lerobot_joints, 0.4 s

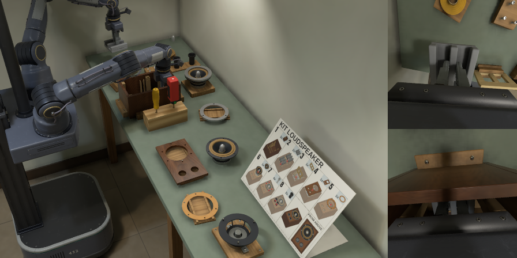R joints -1 72 33 57 126 -72 41, 610 -41 846, 0 0 -100, -1 -100 0, 14. L joints 46 41 55 86 126 -77 26, 503 343 957, -1 0 -100, 14 -99 0, 13. Torso joints 514. Base. Camera -44 -1750 2109, 33 70 -63, 90 -43 0
{"right_j1.pos": -0.9, "right_j2.pos": 71.6, "right_j3.pos": 33.0, "right_j4.pos": 57.5, "right_j5.pos": 125.6, "right_j6.pos": -72.0, "right_j7.pos": 40.6, "right_grip.pos": 12, "left_j1.pos": 46.3, "left_j2.pos": 40.7, "left_j3.pos": 55.0, "left_j4.pos": 85.5, "left_j5.pos": 125.8, "left_j6.pos": -77.4, "left_j7.pos": 26.5, "left_grip.pos": 12, "t1.pos": 514.2, "forward.pos": 0.0, "left.pos": 0.0, "turn_left.pos": 0.0}

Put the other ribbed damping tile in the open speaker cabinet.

{"right_j1.pos": -0.9, "right_j2.pos": 71.5, "right_j3.pos": 33.1, "right_j4.pos": 57.5, "right_j5.pos": 125.6, "right_j6.pos": -72.0, "right_j7.pos": 40.7, "right_grip.pos": 24, "left_j1.pos": 46.3, "left_j2.pos": 40.6, "left_j3.pos": 55.0, "left_j4.pos": 85.6, "left_j5.pos": 125.8, "left_j6.pos": -77.4, "left_j7.pos": 26.4, "left_grip.pos": 9, "t1.pos": 514.2, "forward.pos": 0.0, "left.pos": 0.0, "turn_left.pos": 0.0}
